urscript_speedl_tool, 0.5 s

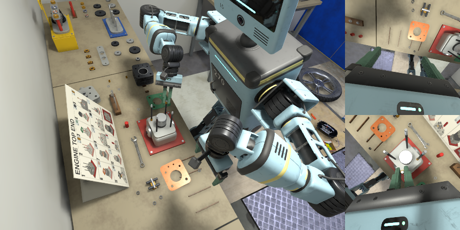R 32 714 601, -5 88 -46, -99 0 11, 10. L 166 631 262, 0 100 0, -40 0 92, 110. Base. Camera 920, 7 81 59, 100 -8 0

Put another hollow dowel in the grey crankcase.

speedl(in_tool([-0.067, 0.002, 0.130, 0.00, 0.00, 0.00]), a=5) # right
rq_move(255) # right
speedl(in_tool([0.000, 0.000, 0.000, 0.00, 0.00, 0.00]), a=5) # left
rq_move(0) # left
set_base([0.000, 0.000, 0.000])
